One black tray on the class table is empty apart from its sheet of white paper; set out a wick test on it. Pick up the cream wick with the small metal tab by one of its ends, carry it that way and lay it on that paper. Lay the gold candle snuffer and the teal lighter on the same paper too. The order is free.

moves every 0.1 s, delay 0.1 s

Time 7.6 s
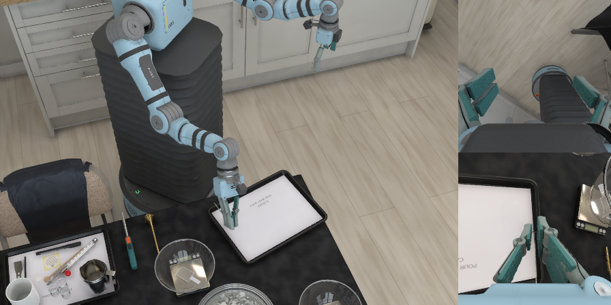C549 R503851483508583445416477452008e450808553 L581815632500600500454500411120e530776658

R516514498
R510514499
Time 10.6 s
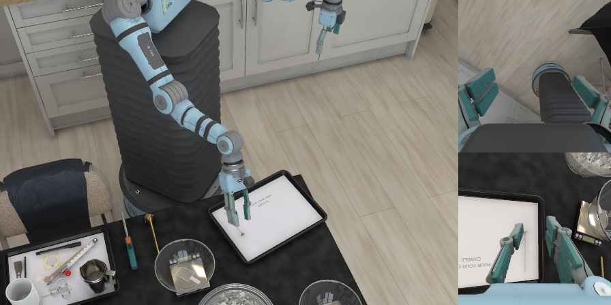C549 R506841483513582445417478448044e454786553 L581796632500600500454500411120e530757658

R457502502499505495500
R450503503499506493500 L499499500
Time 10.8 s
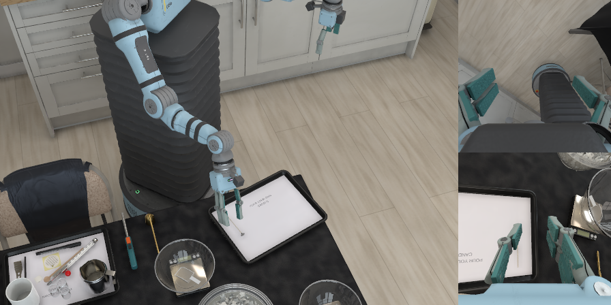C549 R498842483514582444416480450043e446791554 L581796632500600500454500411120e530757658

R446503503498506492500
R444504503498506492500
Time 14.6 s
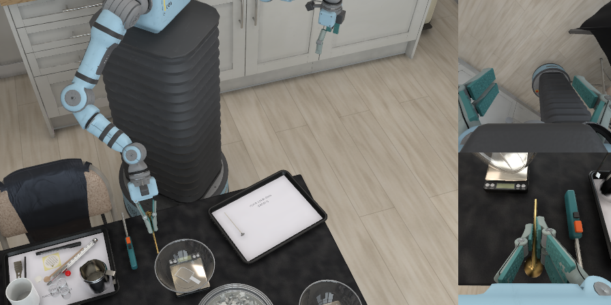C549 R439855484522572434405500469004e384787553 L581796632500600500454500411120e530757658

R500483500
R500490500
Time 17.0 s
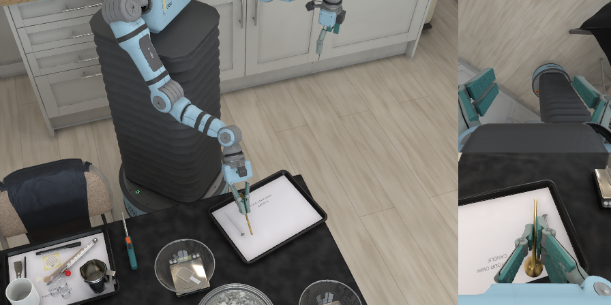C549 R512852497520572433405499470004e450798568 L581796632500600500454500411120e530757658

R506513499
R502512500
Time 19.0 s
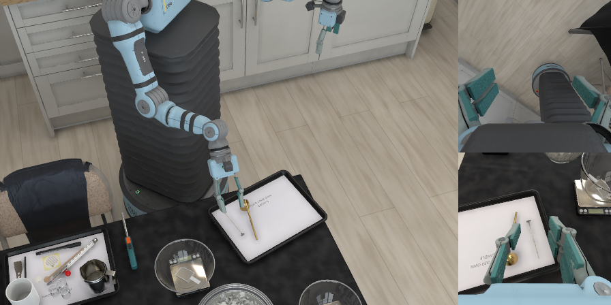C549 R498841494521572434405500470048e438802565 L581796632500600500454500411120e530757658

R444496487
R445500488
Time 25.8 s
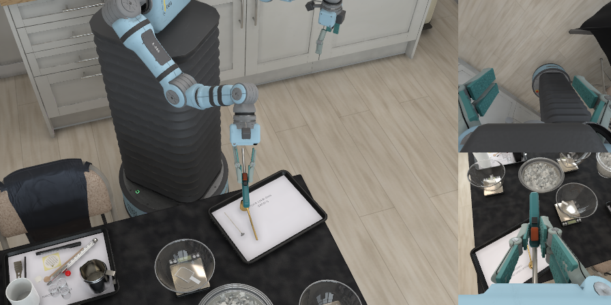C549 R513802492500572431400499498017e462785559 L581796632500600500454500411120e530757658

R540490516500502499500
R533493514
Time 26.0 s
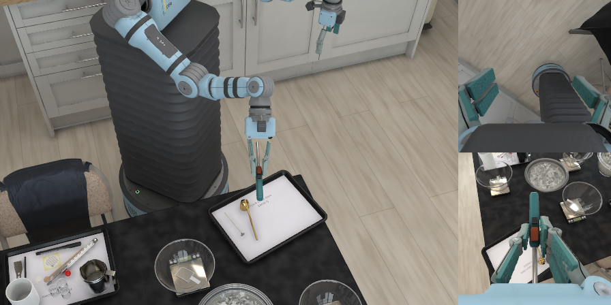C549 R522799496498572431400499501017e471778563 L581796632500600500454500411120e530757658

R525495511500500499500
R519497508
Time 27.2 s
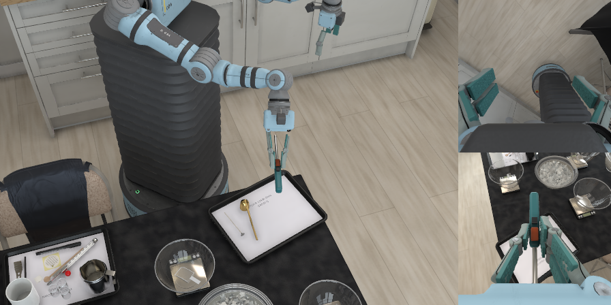C549 R533800501499572431400500501017e481766567 L581798632500600500454500411120e530758658

R500523500e500522500 L500523500e500523500
R500526500e500523500 L500526500e499524500
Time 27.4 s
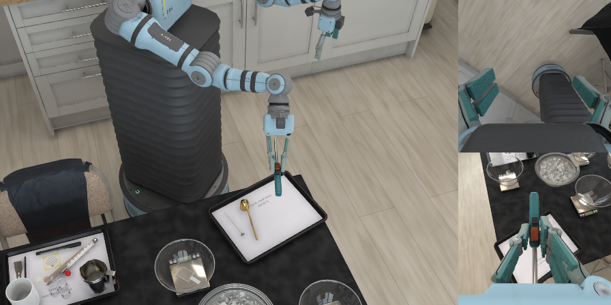C549 R534804501499572431400500501017e481770567 L581802632500600500454500411120e530762658

R500525500e500522500 L499525500e500524500
R500521501e500521500 L499521500e500522500
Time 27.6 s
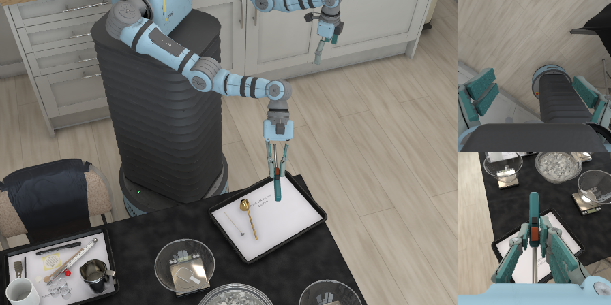C549 R534810501499572431400499501017e481775567 L581808632500600500454500411120e530767658

R500518501e500520500 L500519501e500520500
R499518500e500520500 L500519501e500520500
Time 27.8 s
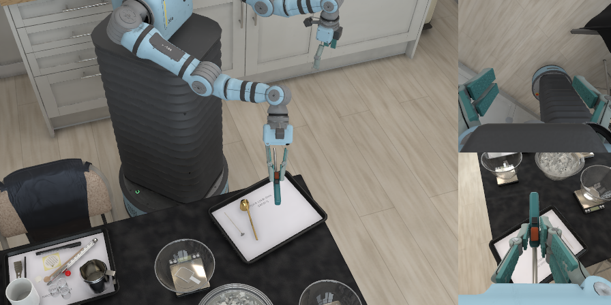C549 R534815501499572431400499501017e481779567 L581813632500600500454500411120e530772658

R499519500e500520500 L500519500e500520500
R500520500e500520500 L500520500e500520500
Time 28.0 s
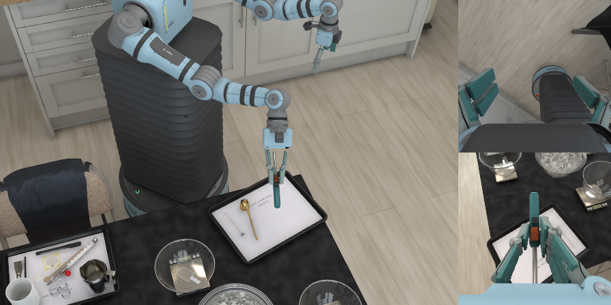C549 R533819501499572431400500501017e480784567 L581817632500600500454500411120e530776658

R500520500e501520500 L500519500e500520500
R500520500e500520500 L499520500e500521500
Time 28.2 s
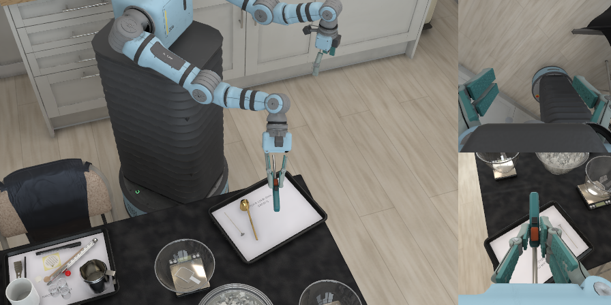C549 R534823501499572431400499501017e480788567 L581821632500600500454500411120e530781658

R500518500e500519500 L499519500e500520500
R500519500e500519500 L500520500e500520500
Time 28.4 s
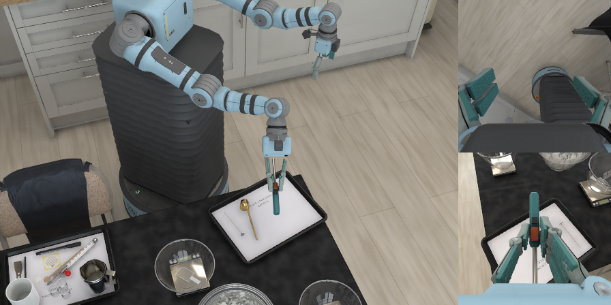C549 R534827501499572431400499501017e481792567 L581826632500600500454500411120e530785658

R500520501e500521500 L500520500e500520500
R500520500e500521500 L500519500e500520500
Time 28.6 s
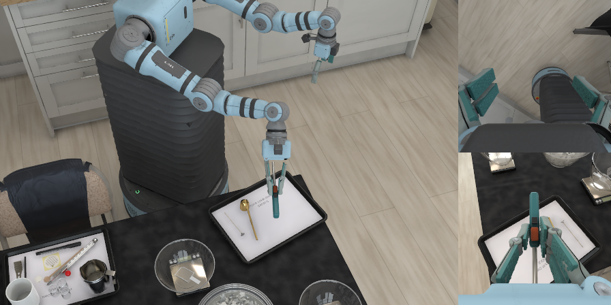C549 R534832501499572431400499501017e481796567 L581830632500600500454500411120e530789658

R500520500e500521500 L500520500e500521500
R499520500e500521500 L500521501e500522500
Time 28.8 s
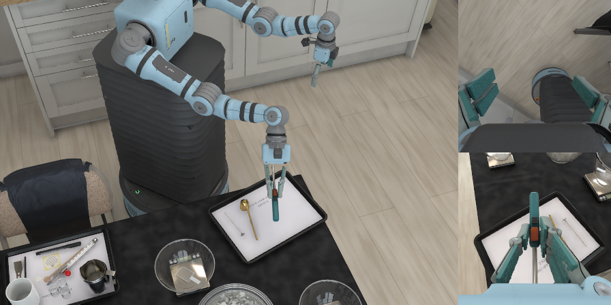C549 R534836501499572431400499501017e481801567 L581834632500600500454500411120e530794658

R499520501e500521500 L500521501e500521500
R500520500e500520500 L500519500e500520500
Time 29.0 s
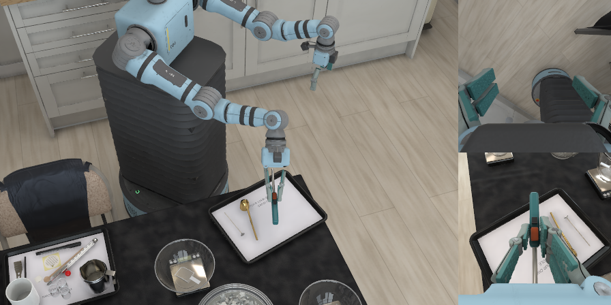C549 R534840501499572431400500501017e481805567 L581839632500600500454500411120e530798658

R500517500e501520500 L499517500e500519499
R500513500e501519500 L499514500e501518499
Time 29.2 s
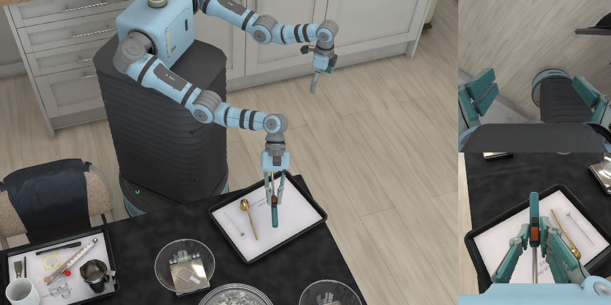C549 R534844501499572431400499501017e481809567 L581843632500600500454500411120e530802658

R500508500e501512500 L500508500
hold
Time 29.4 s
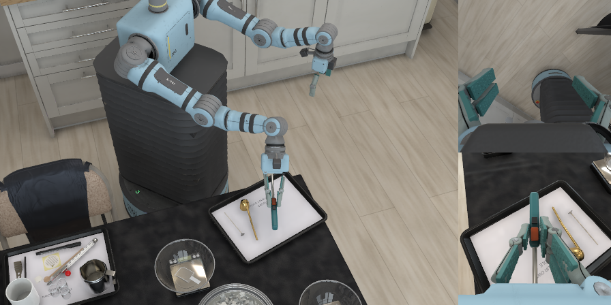C549 R534847501499572431400499501017e481814567 L581846632500600500454500411120e530806658

hold
hold
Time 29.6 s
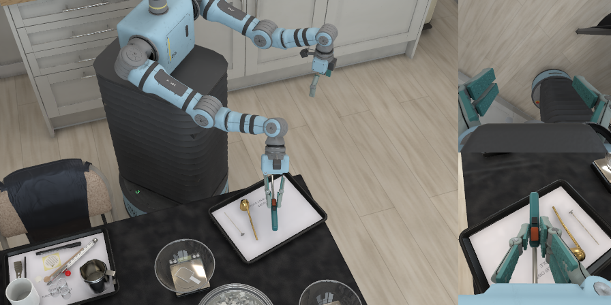C549 R534847501499572431400499501017e481815567 L581845632500600500454500411120e531807658

R499500501
hold
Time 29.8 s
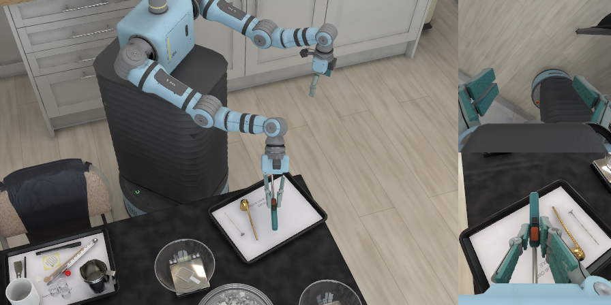C549 R534847501499572431400500501017e481815567 L581845632500600500454500411120e530807658

R500504500
R500513500
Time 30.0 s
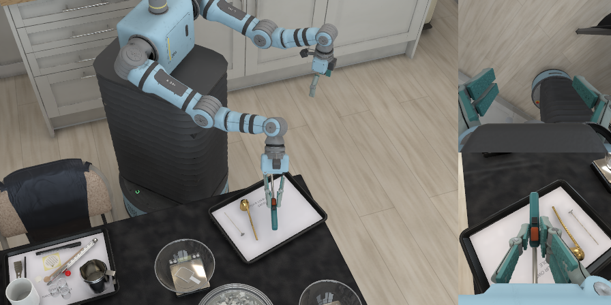C549 R534847501499572431400500501017e481815567 L581846632500600500454500411120e530807658

R499520500500500499500
R499523500
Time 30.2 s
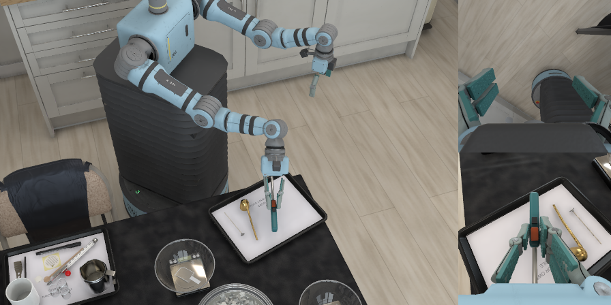C549 R533851501499572431400499501017e481815567 L581846632500600500454500411120e530807658

R500520500
R500515501
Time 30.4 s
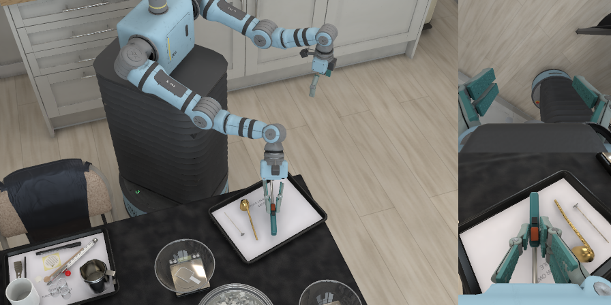C549 R533855501499572431400500502017e480817567 L581846632500600500454500411120e530807658

R500509501500500500500
hold
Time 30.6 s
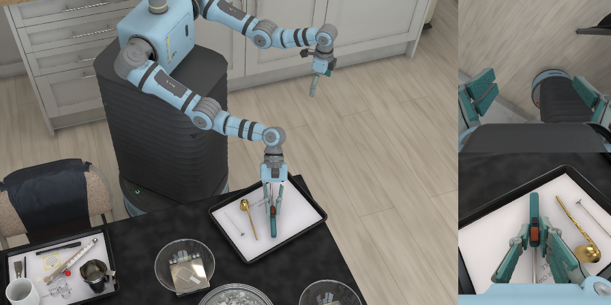C549 R533858501499572431400500501017e480817567 L581846632500600500454500411120e530807658

R500501500500500500521
hold
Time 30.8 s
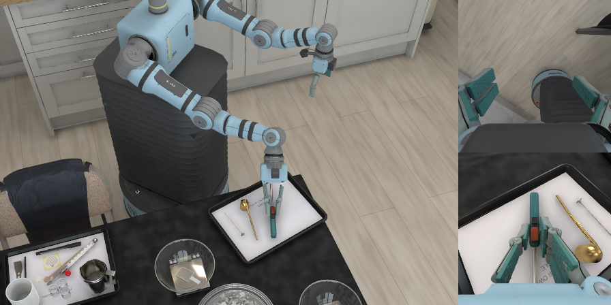C549 R533859501499572430400500502018e480817567 L581846632500600500454500411120e530807658

hold
hold
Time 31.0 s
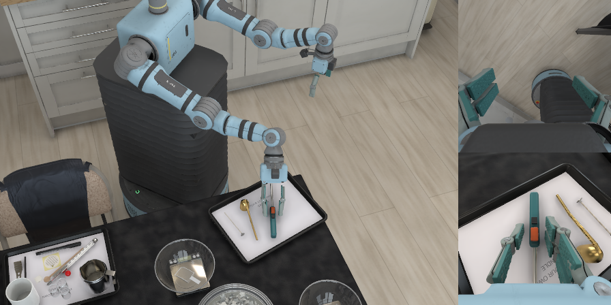C549 R533859501499572430400500502038e480817567 L581846632500600500454500411120e530807658

hold
hold
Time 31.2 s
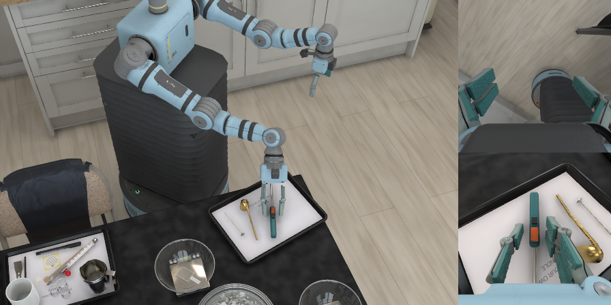C549 R533859501499572430400500502038e480817567 L581846632500600500454500411120e530807658

R500487502
R500473504
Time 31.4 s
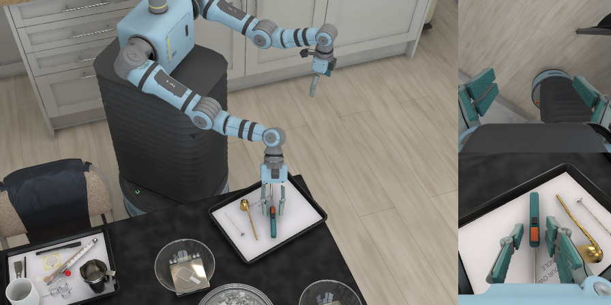C549 R533858501499572430400500502038e480817567 L581846632500600500454500411120e530807658

R500462510
R500456517500500500540
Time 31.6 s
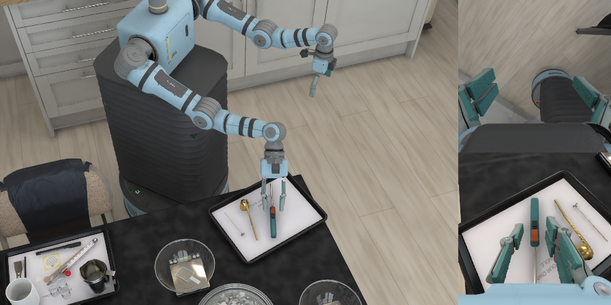C549 R534851502499572431400500501038e480818568 L581846632500600500454500411120e530807658

R500458523500501500540
R500464526500501501540
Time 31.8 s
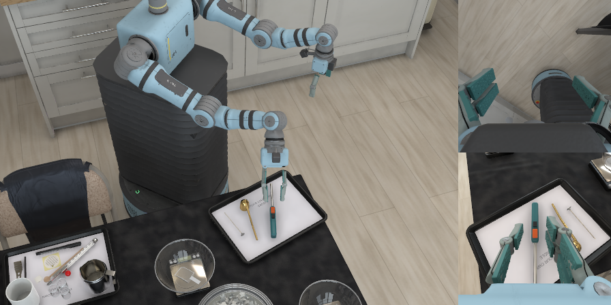C549 R534842506500572431400501501044e481817569 L581846632500600500454500411120e530807658

R500473524500501501540
R500481520500501501540
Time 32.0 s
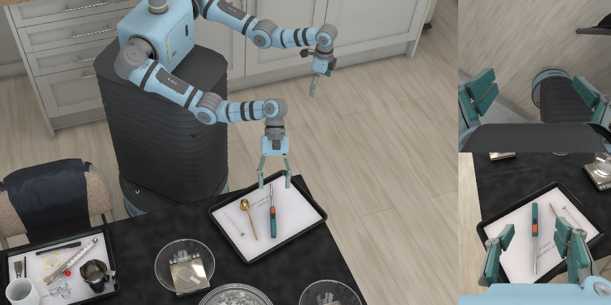C549 R534835512500572431400501501078e482817572 L581846632500600500454500411120e530807658

R500490512500500501532
hold
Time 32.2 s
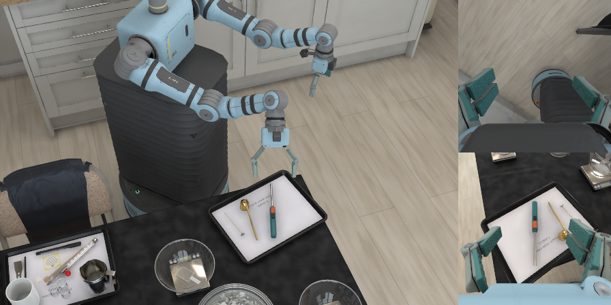C549 R534832516499572431400500501114e483816575 L581846632500600500454500411120e530807658

hold
R499500500500501500500
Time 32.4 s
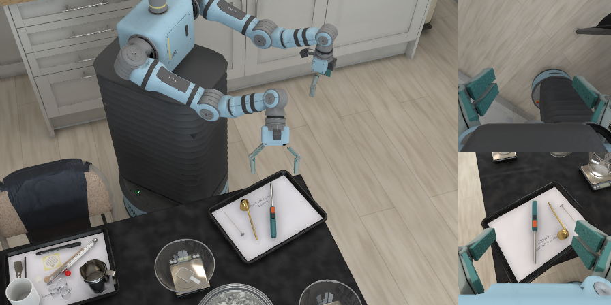C549 R534831516499572431400500501120e484816576 L581846632500600500454500411120e530807658

hold
hold
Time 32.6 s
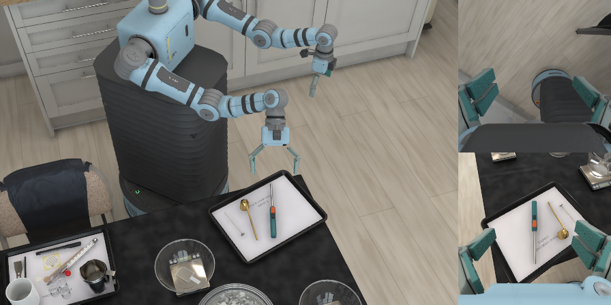C549 R534831516499572431400500502120e484816576 L581846632500600500454500411120e530807658

hold
hold
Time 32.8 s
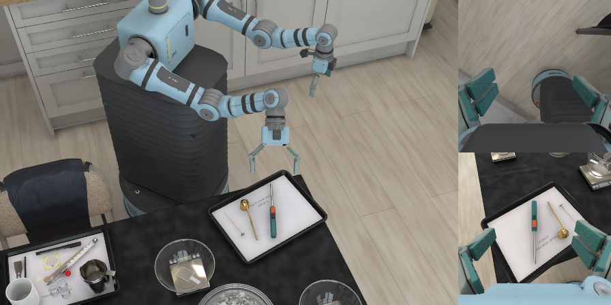C549 R534831516499572431400500502120e484816576 L581846632500600500454500411120e530807658

hold
hold
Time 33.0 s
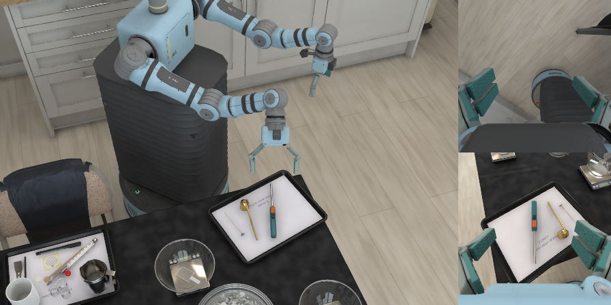C549 R534831516499572431400500502120e484816576 L581846632500600500454500411120e530807658

hold
hold
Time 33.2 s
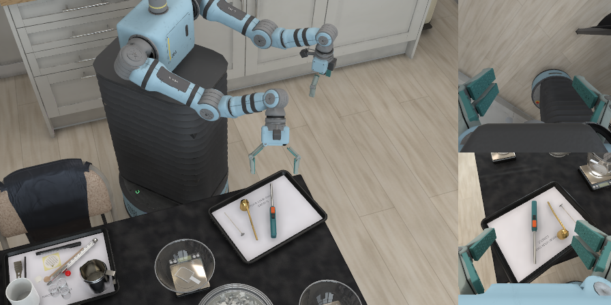C549 R534831516499572431400500502120e484816576 L581846632500600500454500411120e530807658

hold
hold
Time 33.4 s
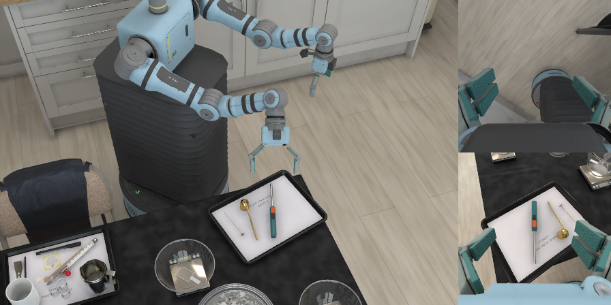C549 R534831516499572431400500502120e484816576 L581846632500600500454500411120e530807658

hold
hold
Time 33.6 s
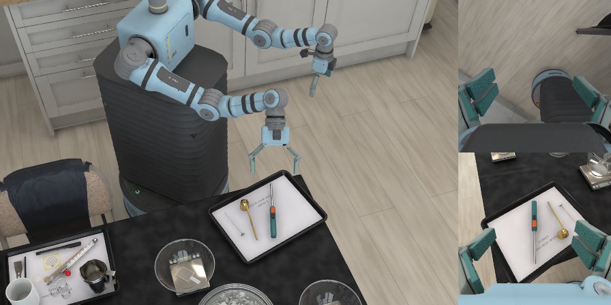C549 R534831516499572431400500502120e484816576 L581846632500600500454500411120e530807658

hold
hold
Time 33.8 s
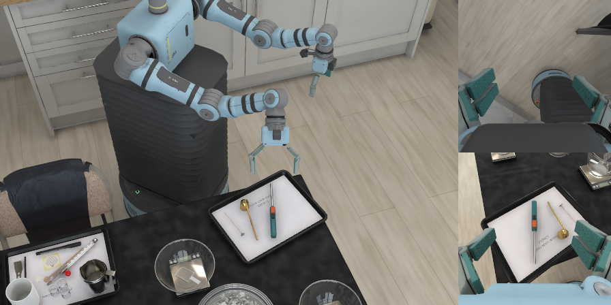C549 R534831516499572431400500502120e484816576 L581846632500600500454500411120e530807658

done
